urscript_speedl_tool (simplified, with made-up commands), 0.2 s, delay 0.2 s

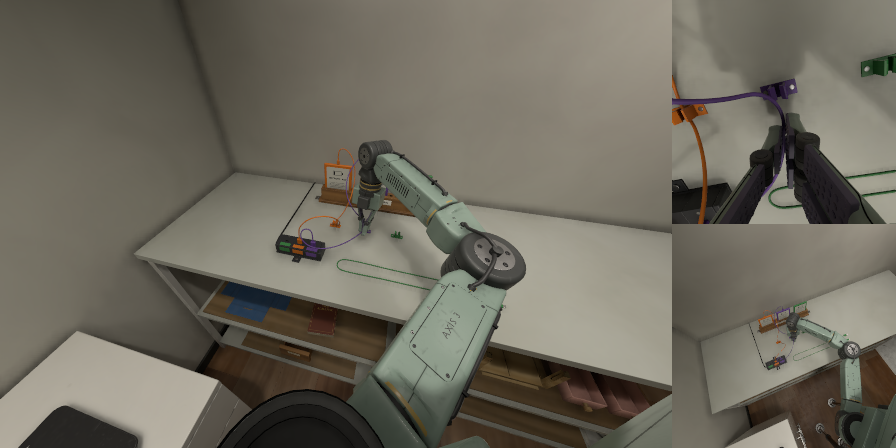R 91 494 548, -5 100 -6, 87 1 -48, 3. Base. Head -20 41. Camera 542, 0 66 75, 100 0 0

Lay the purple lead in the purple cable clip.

speedl(in_tool([0.011, -0.010, 0.010, 0.02, -0.12, 0.35]), a=5)
rq_move(255)
set_base([0.000, 0.000, 0.00])
set_head([0.00, 0.00])
